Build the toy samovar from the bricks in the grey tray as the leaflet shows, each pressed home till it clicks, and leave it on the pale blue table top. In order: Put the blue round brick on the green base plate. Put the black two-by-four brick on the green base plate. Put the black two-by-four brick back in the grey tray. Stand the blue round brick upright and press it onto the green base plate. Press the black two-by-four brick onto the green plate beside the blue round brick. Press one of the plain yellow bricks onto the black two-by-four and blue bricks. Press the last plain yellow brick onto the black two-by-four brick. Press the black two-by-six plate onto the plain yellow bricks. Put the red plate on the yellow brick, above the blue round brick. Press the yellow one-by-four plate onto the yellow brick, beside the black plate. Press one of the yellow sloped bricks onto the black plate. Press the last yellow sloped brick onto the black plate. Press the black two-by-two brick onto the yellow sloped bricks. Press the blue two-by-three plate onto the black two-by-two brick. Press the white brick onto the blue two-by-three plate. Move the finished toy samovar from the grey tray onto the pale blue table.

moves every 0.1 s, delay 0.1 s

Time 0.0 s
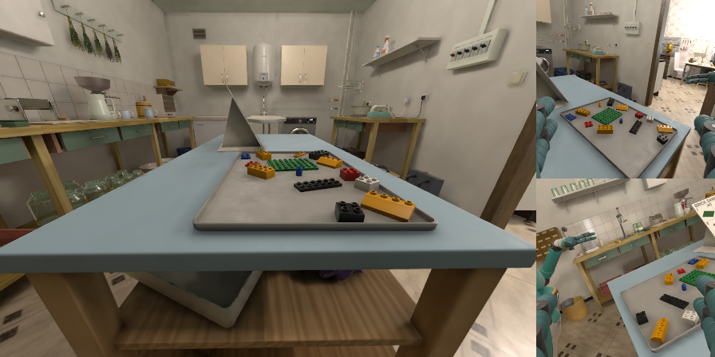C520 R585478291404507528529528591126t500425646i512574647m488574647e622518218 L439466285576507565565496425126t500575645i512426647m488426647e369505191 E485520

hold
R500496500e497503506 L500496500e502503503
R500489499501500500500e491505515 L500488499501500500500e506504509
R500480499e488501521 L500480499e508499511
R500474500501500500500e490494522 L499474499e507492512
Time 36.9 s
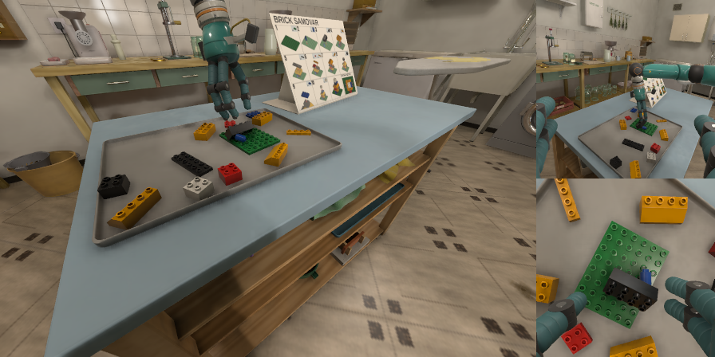C538 R482530352521596483467491406074t500454646i512545647m488545646e542472342 L419462245531507595595496469126t500575645i512426647m488426647e411512139 E454538

R498503500500511497500
R498502501500511497500e495497500
R498502501500511497500
R498502501500511497500e494496500
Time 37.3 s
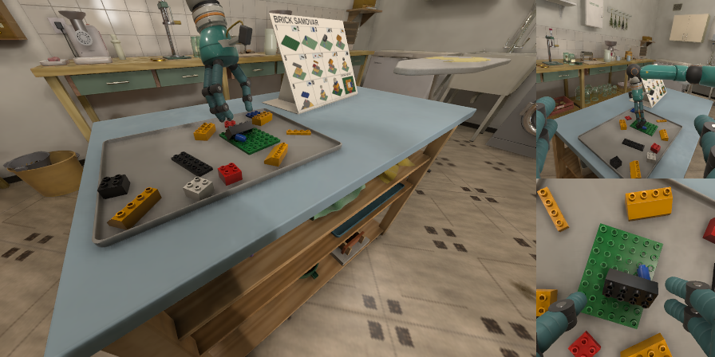C538 R481531352523595479451493413074t500454646i512545647m488545646e539472342 L419462245531507595595496469126t500575645i512426647m488426647e411512139 E454538

R498503501500511497500
R497503501500511497500
R497503501500511497500
R498503501500511497500
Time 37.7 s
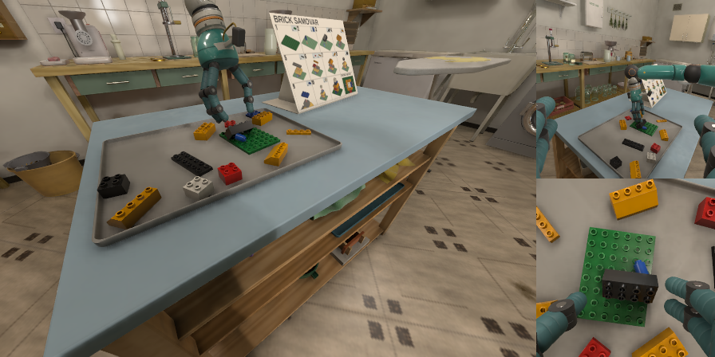C538 R480532353524594475437495422074t500454646i512545647m488545646e537471342 L419462245531507595595496469126t500575645i512426647m488426647e410512139 E454538

R499503501500510497500
R499502500500508498500
hold
hold
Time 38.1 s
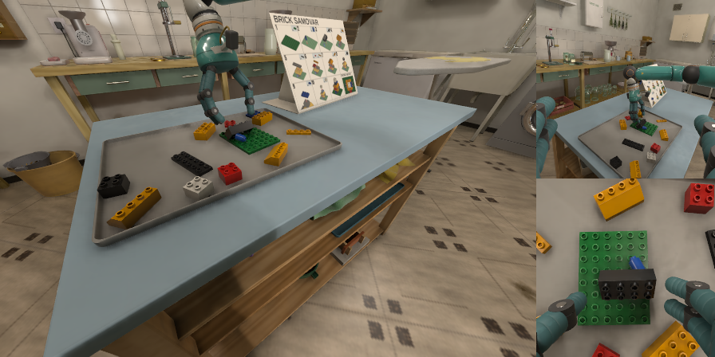C538 R479533353524593471426498432074t500454646i512545647m488545646e535472342 L419462245531507595595496469126t500575645i512426647m488426647e411512139 E454538

hold
R500506499500500499500
R501512497499500498500
R502516495
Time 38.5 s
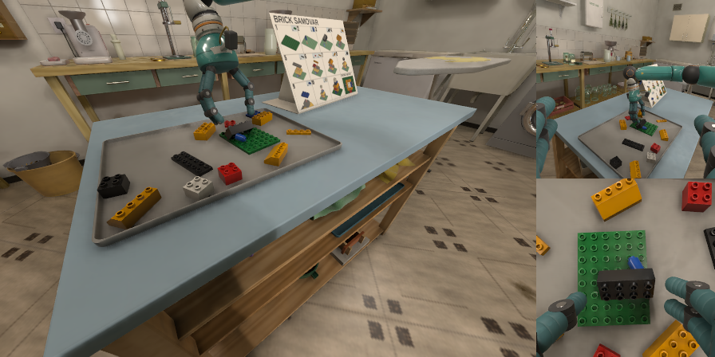C538 R479534353524593471426499433074t500454646i512545647m488545646e534473341 L419462245531507595595496469126t500575645i512426647m488426647e410512139 E454538

R503515495500499499500
R503512496
R502508498
R501504499
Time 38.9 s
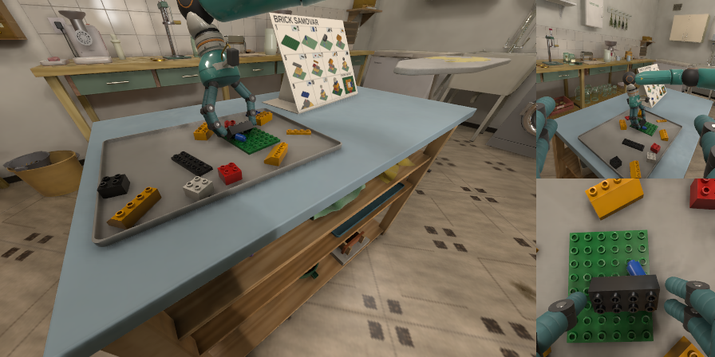C538 R480540351526592471426499432074t500454646i512545647m488545646e534476341 L419462245531507595595496469126t500575645i512426647m488426647e411512139 E454538

hold
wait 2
Rt500505500i500495500m500495500
hold
Ri500495500m500495500
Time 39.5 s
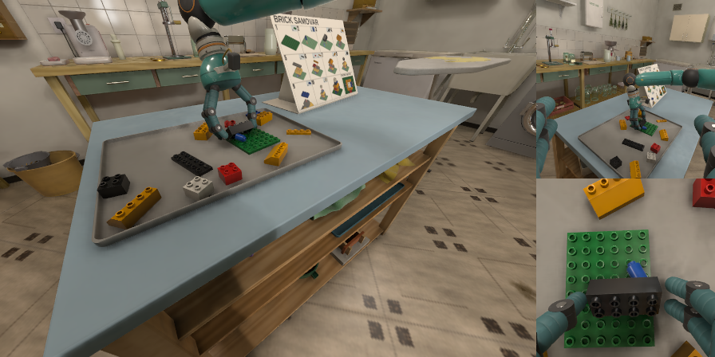C538 R480541350526592471426499433073t500455646i512545647m488544646e535476341 L419462245531507595595496469126t500575645i512426647m488426647e411512139 E454538

Rt500505500i500495500m500495500
Rt500505500i500495500m500495500
Rt500505500i500495500m500495500
Rt500501500i500499500m500499500
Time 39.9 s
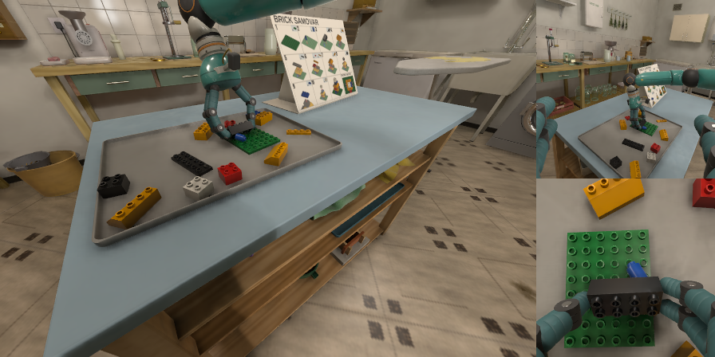C538 R480541350526592471426499433062t500460646i512539647m488539646e535476341 L419462245531507595595496469126t500575645i512426647m488426647e411512139 E454538

Rt500509498i500494499m500494499
Rt500518496i500487498m500487498
Rt500525494i500482497m500482497
R500497500i500482497m500482497
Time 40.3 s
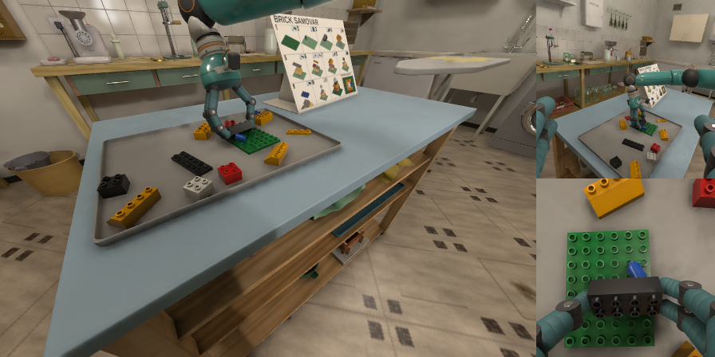C538 R480541350526592471426499433059t500462645i512538647m488538646e535476341 L419462245531507595595496469126t500575645i512426647m488426647e411512139 E454538

R500491500t500524494i500480496m500480496
R495483499501500501500
R487476496503500503500
R477479492506500506500
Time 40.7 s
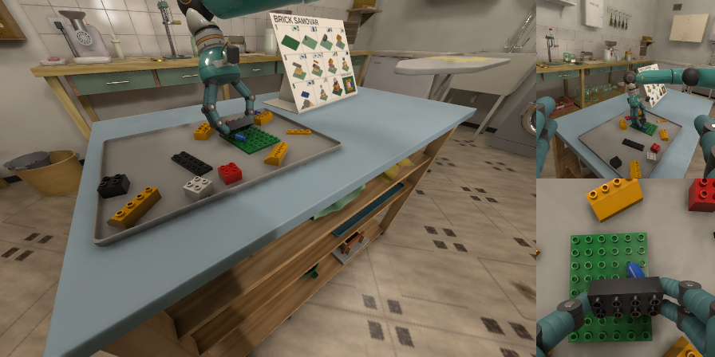C538 R479537350526592471426499432058t500463645i512538646m488538646e535474341 L419462245531507595595496469126t500575645i512426647m488426647e410512139 E454538

R468489489509500508500
R462497488511500510500
R459499487512500511500
R459499487512500510500
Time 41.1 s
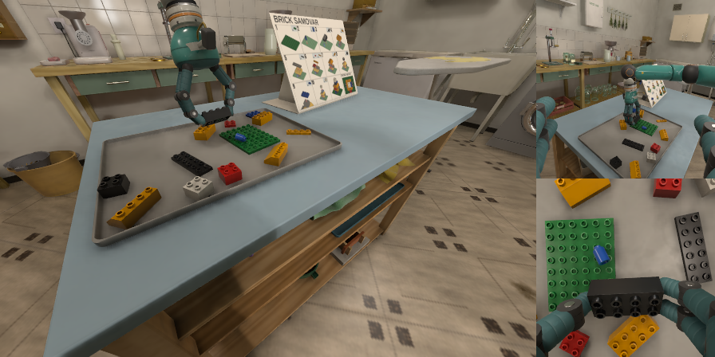C538 R467532347515597483426500433058t500463645i512537646m488537646e532472341 L419462245531507595595496469126t500575645i512426647m488426647e411512139 E454538

R460500487512500510500
R461505487511500510500
R463512488511500510500
R469518490510500509500
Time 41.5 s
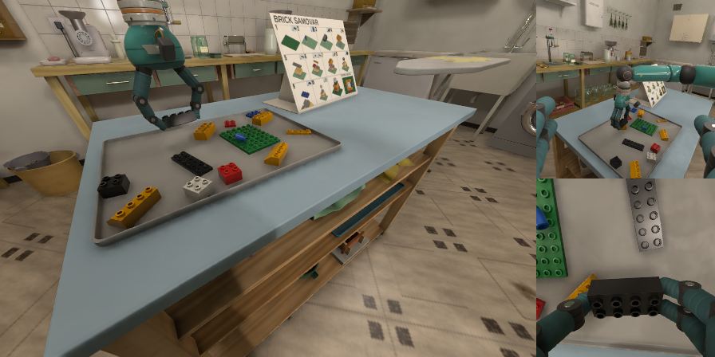C538 R449532341500600500426500433058t500463645i512537646m488537646e524472339 L419462245531507595595496469126t500575645i512426647m488426647e411512139 E454538

R478520493507500506500
R488515496504500503500
R495507499
R499501500500500501500
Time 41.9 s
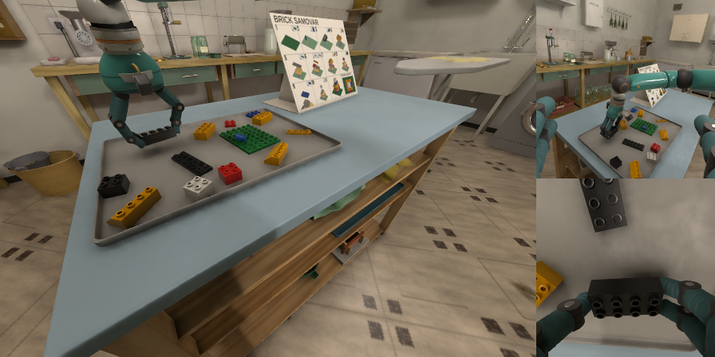C538 R438540338491599511426501433058t500463645i512537646m488537646e519477337 L419462245531507595595496469126t500575645i512426647m488426647e411512139 E454538

hold
hold
R500505500
R500509500
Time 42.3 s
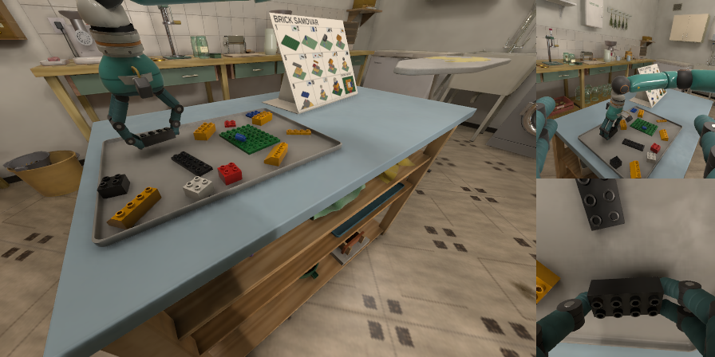C538 R438540338490599511426500433058t500463645i512537646m488537646e519477337 L419462245531507595595496469126t500575645i512426647m488426647e410512139 E454538

R501510500
R501507500
R500504500
hold
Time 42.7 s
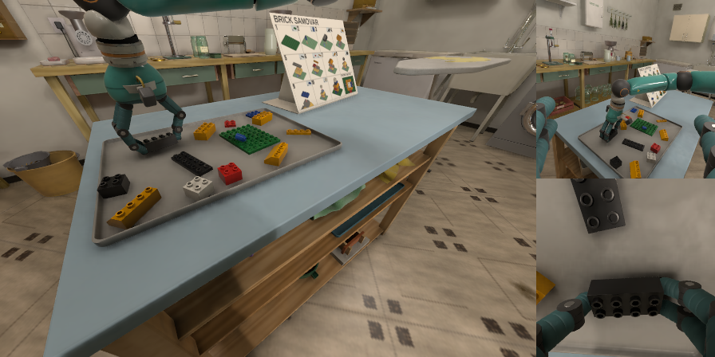C538 R438543338490599511426500433058t500463645i512537646m488537646e519479336 L419462245531507595595496469126t500575645i512426647m488426647e411512139 E454538

hold
Rt500512498i500490499m500490499
Rt500501500i500500501m500500501
Rt500499500i500502500m500502500
Rt500498500i500503500m500503500
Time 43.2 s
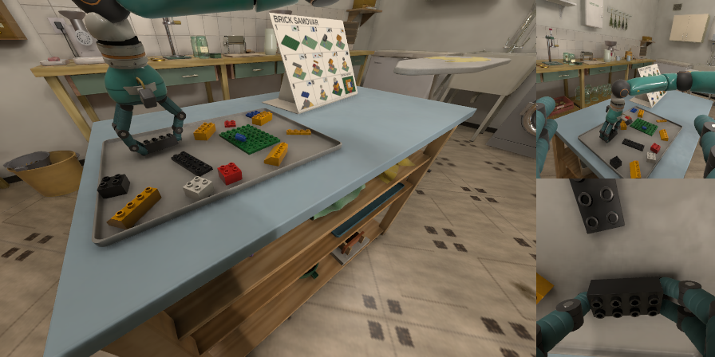C538 R438544338490599511426500433060t500461645i512538647m488538647e519479336 L419462245531507595595496469126t500575645i512426647m488426647e410512139 E454538

Rt500497500i500504500m500504500
Rt500493500i500506500m500506500
hold
Rt500496500i500503500m500503500
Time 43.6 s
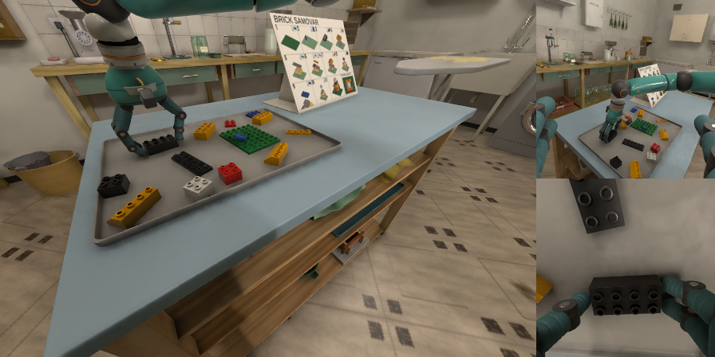C538 R438544338490599511426500433069t500457645i512543647m488543647e519479336 L419462245531507595595496469126t500575645i512426647m488426647e411512139 E454538

hold
hold
R500498500
R500496500
R501491499
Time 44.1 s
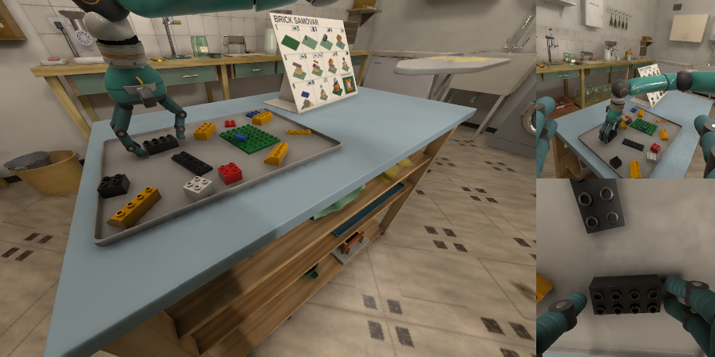C538 R438543338490599511426500433073t500454645i512545647m488545647e519479336 L419462245531507595595496469126t500575645i512426647m488426647e411512139 E454538

R501485498
R501482498
R501483499
R501488499
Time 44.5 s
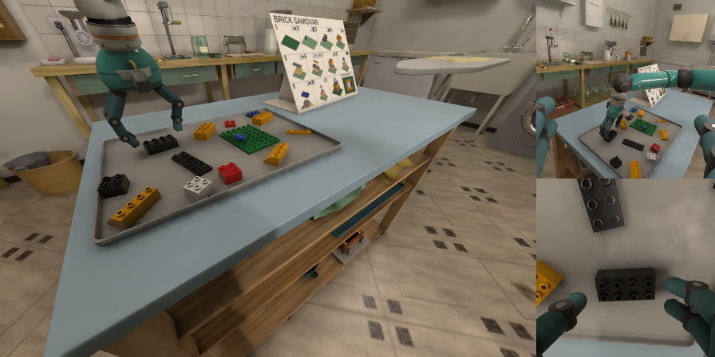C538 R438537337490599511426500433073t500454645i512545647m488545647e520476337 L419462245531507595595496469126t500575645i512426647m488426647e410512139 E454538

hold
hold
R500500500
hold
R500495501t500509500i500492500m500492500
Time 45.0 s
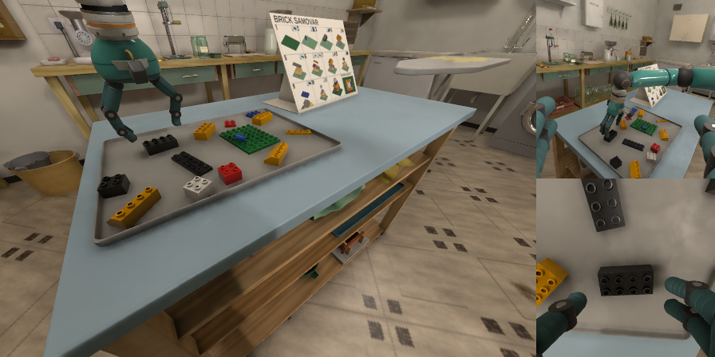C538 R439535337490599511426500433073t500454645i512545647m488545647e520475337 L419462245531507595595496469126t500575645i512426647m488426647e411512139 E454538

R499487502500499501500t500513500i500488500m500488500
R501479505499493503500t500512500m500488500
R506476510497483507500t500512500i500488500m500488500
R513482517498475510500t500512500i500488500m500488500
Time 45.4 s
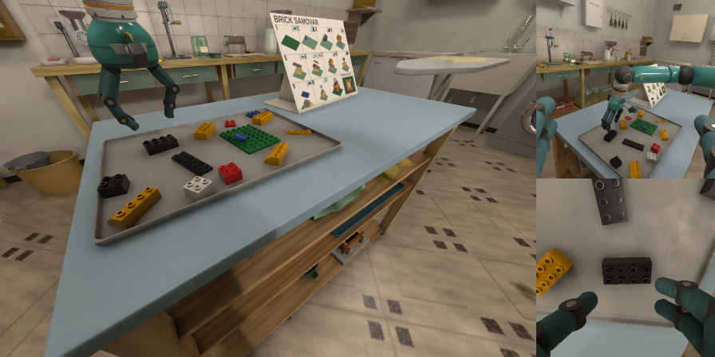C538 R439528339486599510431497428051t500466645i512535647m488534647e521472338 L419462245531507595595496469126t500575645i512426647m488426647e411512139 E454538

R520494521501471512500t500512500i500487500m500488500
R525503524506470512500t500502500i500498500m500498500
R529506526511471512500t500509498i500492498m500493498
R531506526514472511500t500501500i500498500m500498500
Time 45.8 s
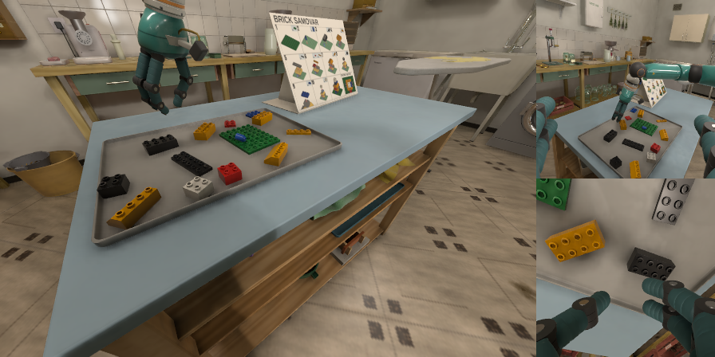C538 R447526348466594505468493405031t500476645i512524647m488524647e540471342 L419462245531507595595496469126t500575645i512426647m488426647e411512139 E454538

R533505526517473510500t500509497i500491498m500492498
R534504526520473507500t500500501i500498501m500499501
R534502524523474505500t500504499i500497499m500497499
R533500521524476503500t500510497i500492498m500492498e540481492
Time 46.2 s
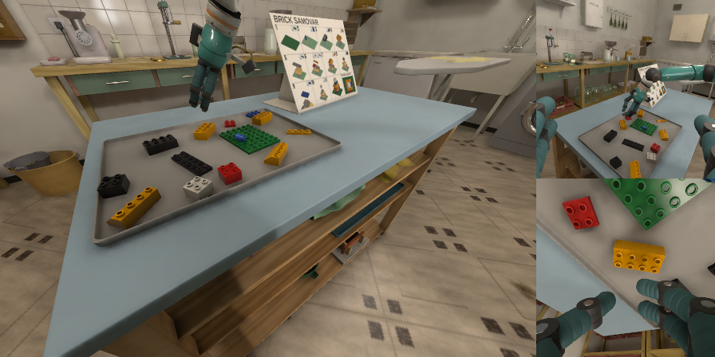C538 R461527360451586513507518402020t500482644i512518646m488519646e562469341 L419462245531507595595496469126t500575645i512426647m488426647e410512139 E454538

R533499518525477501500t500501500i500498500m500499500
R532497515525478499500t500504499i500495499m500496499
R531496513526478497500t500493503i500505502m500504502
R528495511526479496500i500504501
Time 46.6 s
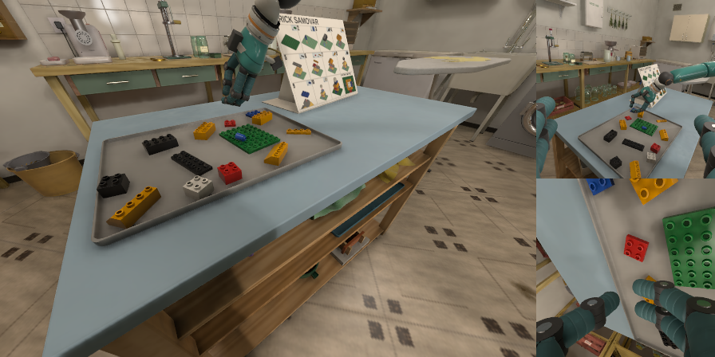C538 R475526367443578526536552423012t500486643i512514645m488516645e578461337 L419462245531507595595496469126t500575645i512426647m488426647e410512139 E454538

R526494508526479495500
R524494505526479493500
R522494503526480492500
R520493501525480492500
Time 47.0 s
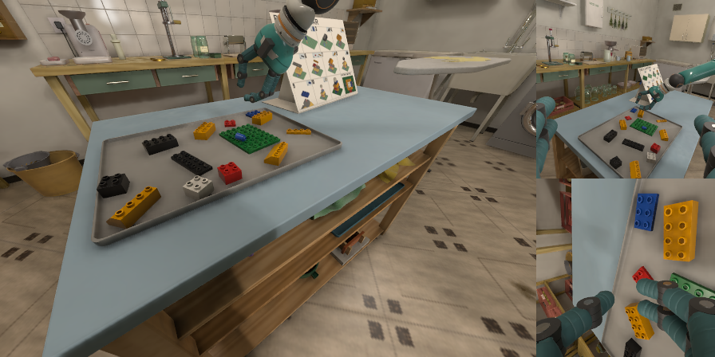C538 R486524371439570537560571464021t500481645i512518646m488519647e588453332 L419462245531507595595496469126t500575645i512426647m488426647e410512139 E454538

R518493499525479491500
R516494497525479490500
R514494495525480489500
R510495494521484491500
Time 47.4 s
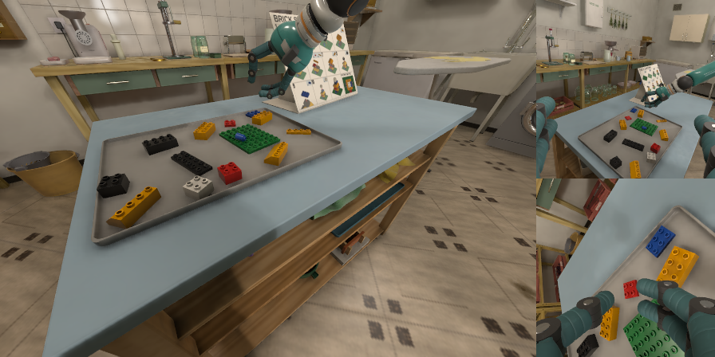C538 R494521370436563544574567512021t500481645i512518647m488519647e593446327 L419462245531507595595496469126t500575645i512426647m488426647e410512139 E454538

R505498496513490495500
R501500497507494497500
R500500497505495497500e502501498
R500500497505495498500e505506496
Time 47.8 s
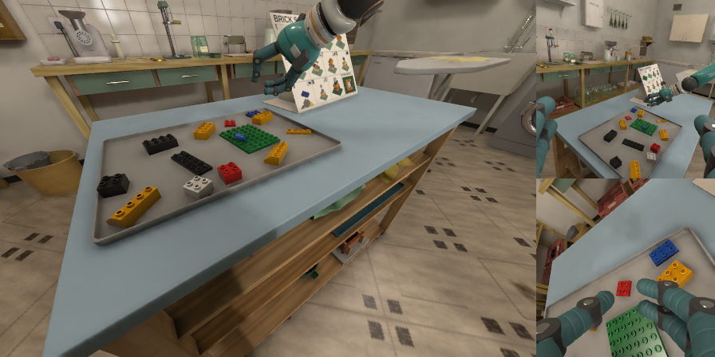C538 R496520368434560546575556534021t500481645i512518647m488519647e594443325 L419462245531507595595496469126t500575645i512426647m488426647e410512139 E454538

R501500497505495498500e506509496
R502501495506494498500
R501494496508494498500
R502496496508494497500
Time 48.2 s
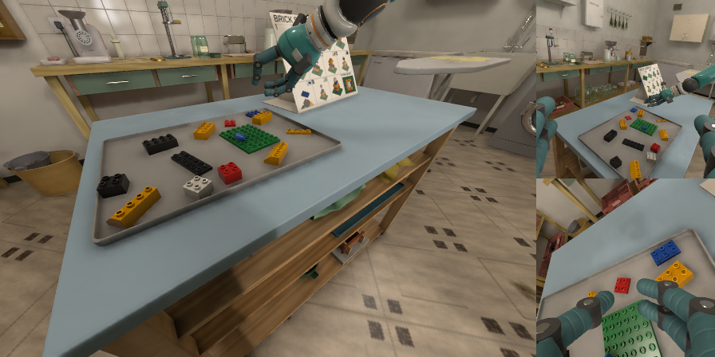C538 R496520367433559546575552541021t500481645i512518647m488519647e596445324 L419462245531507595595496469126t500575645i512426647m488426647e410512139 E454538

R503499495509492496500
R504500492516486493500
R506501487522481490500
R506502484524480489500
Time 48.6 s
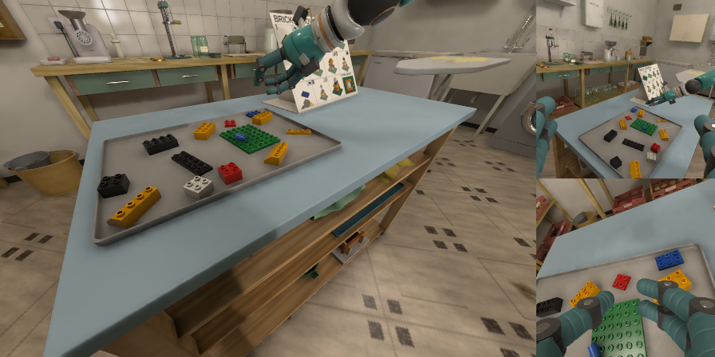C538 R499519365431556547570535562021t500481645i512518647m488519647e601449322 L419462245531507595595496469126t500575645i512426647m488426647e410512139 E454538

R504504483524479489500
R502507481524478489500
R501512478524478489500
R497518474524478490500
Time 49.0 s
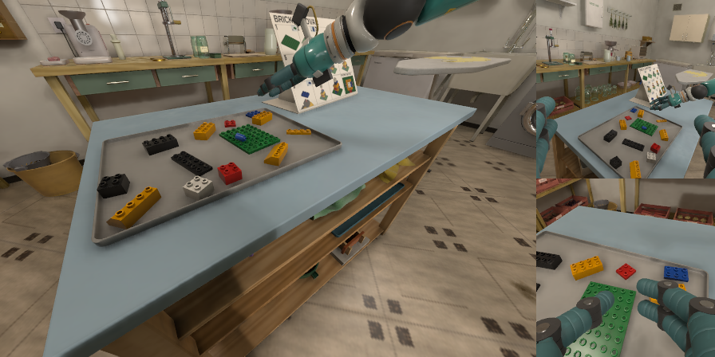C538 R500521357426551544550497587021t500481645i512518647m488519647e609461316 L419462245531507595595496469126t500575645i512426647m488426647e410512139 E454538

R492524471522479492500
R485529470516482495500
R481528472509486497500
R483521478504491499500e492533495
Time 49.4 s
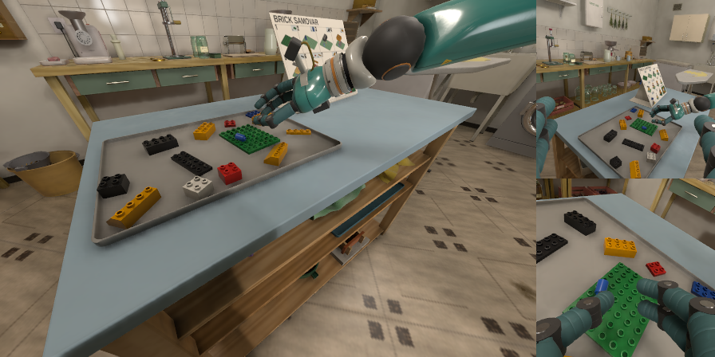C538 R495532345420547537523468592021t500481646i512518647m488519647e613481310 L419462245531507595595496469126t500575645i512426647m488426647e410512139 E454538

R488514486501495500500e495523495
R495507494500497500500e496511498
hold
hold
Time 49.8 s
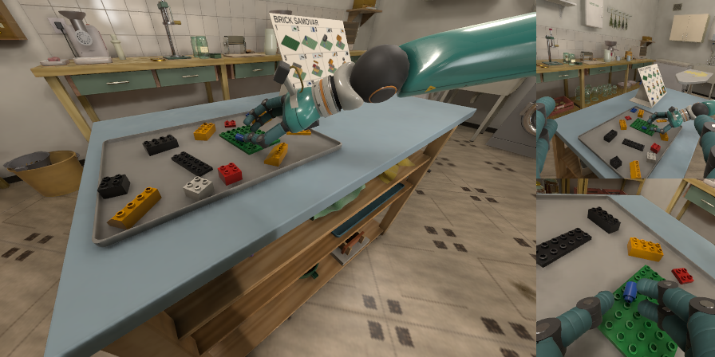C538 R491537340418547532517465592021t500481646i512518647m488519647e610492308 L419462245531507595595496469126t500575645i512426647m488426647e411512139 E454538

hold
R496502504500501499500e496508500
R492505508500502499500e492517499
R490507508500502500500
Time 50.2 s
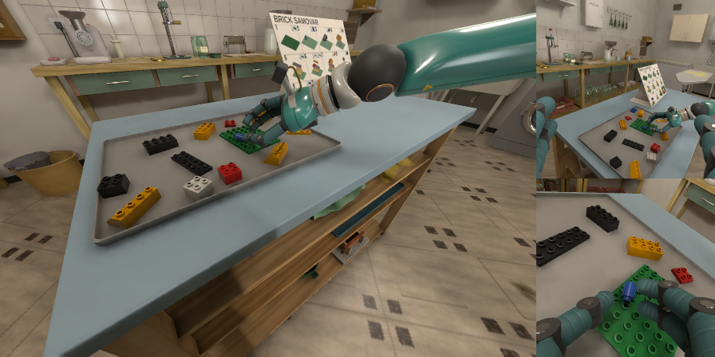C538 R489537341418547533517465592021t500481646i512518647m488519647e610493308 L419462245531507595595496469126t500575645i512426647m488426647e410512139 E454538

R490507506
R492506504e492513500
R495505503e495512497
Re497507498
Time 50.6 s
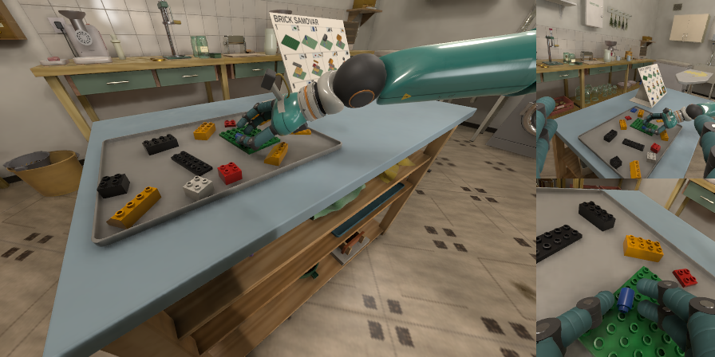C538 R486540343419547534518465592021t500481646i512518647m488519647e606499308 L419462245531507595595496469126t500575645i512426647m488426647e410512139 E454538

R499500500
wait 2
Rt500504500i500496500m500496500
R500501500t500505500i500495500m500495500
Rt500505500m500495500e500504496
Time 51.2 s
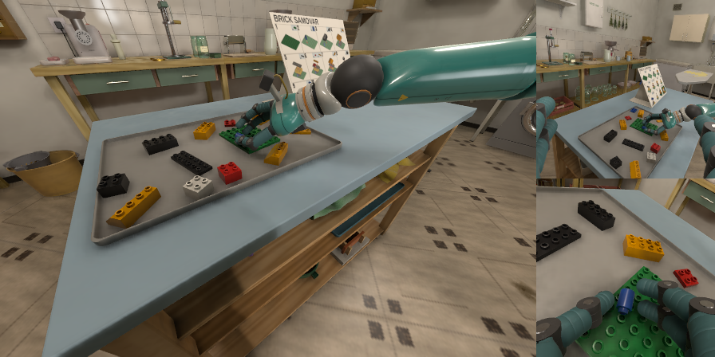C538 R485540344419547534518465592020t500481646i512518647m488518647e605501308 L419462245531507595595496469126t500575645i512426647m488426647e410512139 E454538

Rt500505500i500495500m500495500
R500497500t500505500i500495500m500495500
R500493500t500505500i500495500m500495500e501500499
R500486500t500499500i500495500m500500499e501501498
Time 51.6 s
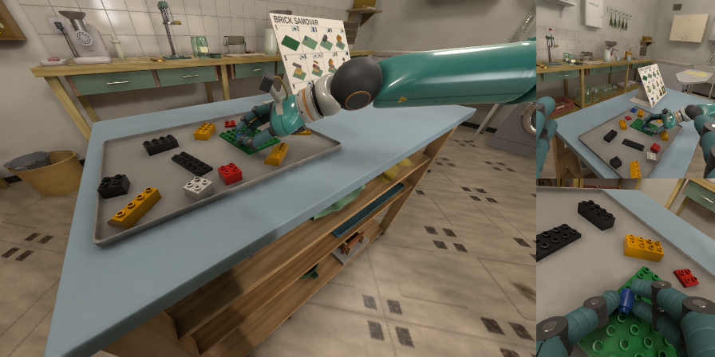C538 R485540343419547534518465592009t500487646i512512647m488514647e605502307 L419462245531507595595496469126t500575645i512426647m488426647e411512139 E454538

R500484500i500495500m500500499e501502498
R500490500t500499499i500495500
Rt500505498i500499499m500496499
R499499500t500509497i500498498m500493498
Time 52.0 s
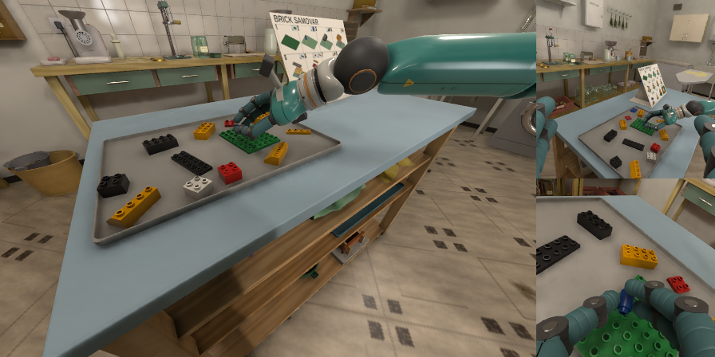C538 R485535344419547534518465592007t500486646i512507647m488514647e606502306 L419462245531507595595496469126t500575645i512426647m488426647e410512139 E454538

hold
R500499500m500493498
R500494503499501500500m500492497
R499487506i500499500m500491497
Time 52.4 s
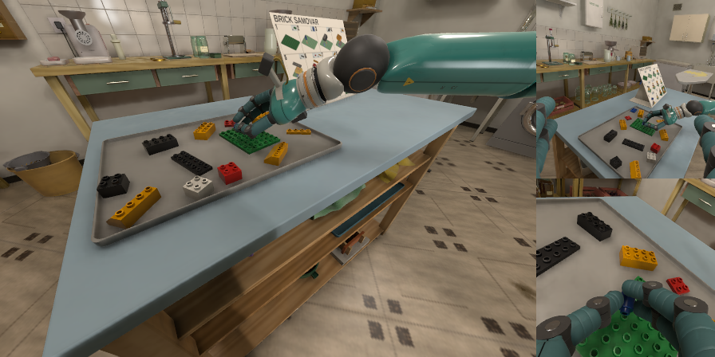C538 R485534344419547534518465592002t500490645i512505645m488514647e606502307 L419462245531507595595496469126t500575645i512426647m488426647e410512139 E454538

R495476510496502499500
R490469512493503497500
R484474509489502495500
R482486504487501493500m500490496
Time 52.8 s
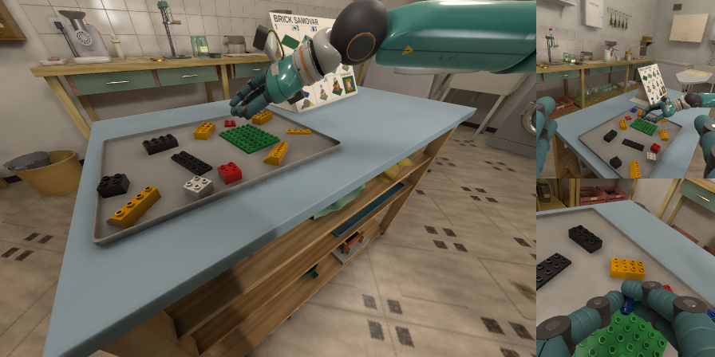C538 R483525347421551533520471593002t500490645i512504645m488514647e603496314 L419462245531507595595496469126t500575645i512426647m488426647e410512139 E454538

R482496499486501491500t500506498i500499499
R483501496487500490500
R483504493487499489500
R484506491487497489500t500507497i500499500
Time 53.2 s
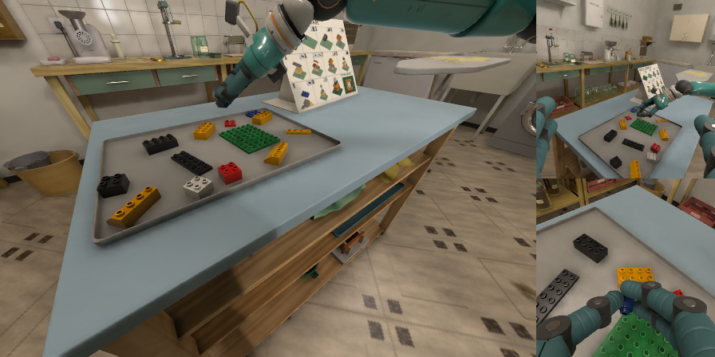C538 R475523347428566522518488598001t500490645i512503644m488513647e592489326 L419462245531507595595496469126t500575645i512426647m488426647e410512139 E454538

R486506489488497488500m500490496
R487506488489496488500m500489496
R488505487491496487500t500507497
R490505487491496487500
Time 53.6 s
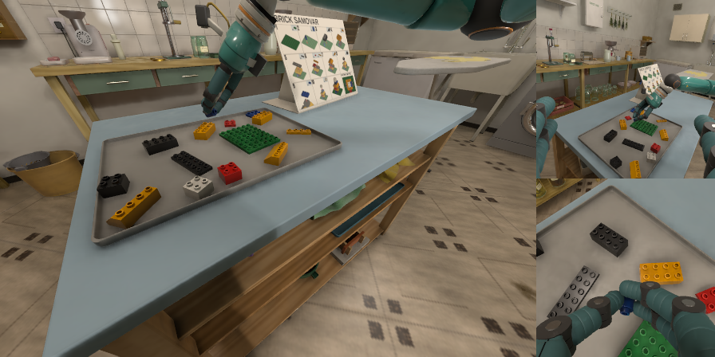C538 R469526341440580505512503599001t500490645i512502644m488513647e579488333 L419462245531507595595496469126t500575645i512426647m488426647e410512139 E454538

R492504487492495486500t500508497i500499500m500488496
R493503487493495485500
R494501488494495485500i500498499m500488495
R496500489495495485500t500509497m500487495
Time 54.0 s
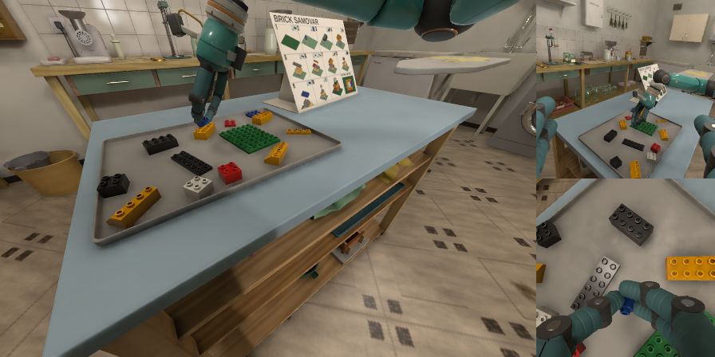C538 R466528335458590491506513599000t500490645i512502644m488513647e564489337 L419462245531507595595496469126t500575645i512426647m488426647e410512139 E454538

R498500491496495485500i500498499
R499499492496495484500t500509496
R501497494497495484500i500498499m500486494
R502496495499496484500t500510495
